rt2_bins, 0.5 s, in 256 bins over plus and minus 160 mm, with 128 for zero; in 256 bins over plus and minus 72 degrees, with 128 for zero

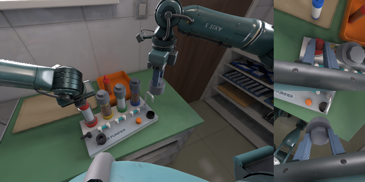R 421 -180 1100, 0 0 -100, 75 -66 0, 37. L 482 122 1010, 54 16 -83, 31 -95 1, 17. Base. Camera 110 -21 1361, 71 -18 -68, -25 -97 0

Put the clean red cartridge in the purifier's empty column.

0 128 128 128 128 128 128 193 128 128 103 128 128 128 255 128 128 128
